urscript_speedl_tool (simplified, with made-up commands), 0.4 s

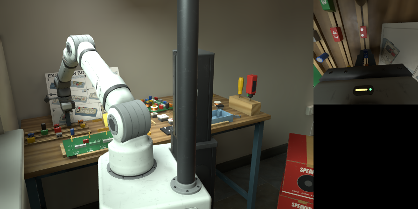R -485 520 1303, 1 100 -1, -44 1 90, 11. Base. Camera 544, -1 31 95, 100 2 0

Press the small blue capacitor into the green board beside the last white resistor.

speedl(in_tool([-0.012, -0.021, -0.103, 0.00, 0.00, 0.00]), a=5)
rq_move(255)
set_base([0.000, 0.000, 0.000])
